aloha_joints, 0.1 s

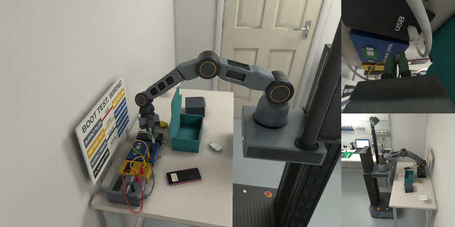R joints -4 65 63 23 65 -127, 607 107 901, -21 34 -92, -87 -50 1, 11. Torso joints 583. Base. Camera 306 1020 1682, 18 -81 -56, -98 -19 -4
[-0.074, 1.129, 1.094, 0.395, 1.143, -2.223, 0.12, 0.583, 0.000, 0.000, 0.000]

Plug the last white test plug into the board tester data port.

[-0.068, 1.144, 1.076, 0.411, 1.154, -2.266, 0.00, 0.583, 0.000, 0.000, 0.000]
